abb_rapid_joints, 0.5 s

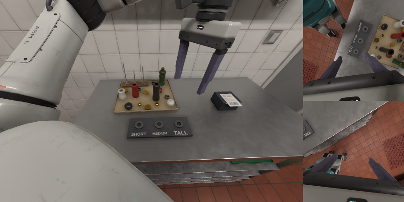R joints -21 126 41 98 -55 98 -150, 396 -351 324, 0 0 -100, 0 -100 0, 128. L joints 123 25 -98 82 121 -103 36, 452 120 314, -6 2 -100, 38 93 -1, 94. Torso joints 390. Base. Head 36 43. Camera 137 49 504, 59 43 -68, 59 -81 0
T_ROB_R: MoveAbsJ [-20.9,125.7,41.0,98.4,-54.6,98.4,-149.8], vmax, fine, tool0;
T_ROB_R: g_MoveTo 128.0;
T_ROB_L: MoveAbsJ [123.0,24.9,-98.0,81.9,121.1,-103.0,35.6], vmax, fine, tool0;
T_ROB_L: g_MoveTo 93.8;
Set_torso [389.5];
Set_base [0.0,0.0,0.0];
Set_head [35.8,43.1];

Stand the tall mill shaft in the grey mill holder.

T_ROB_R: MoveAbsJ [-20.9,125.8,41.1,98.2,-54.5,98.6,-149.9], vmax, fine, tool0;
T_ROB_L: MoveAbsJ [123.2,30.3,-107.2,78.7,112.3,-106.7,-25.8], vmax, fine, tool0;
T_ROB_L: g_MoveTo 29.9;
Set_torso [388.1];
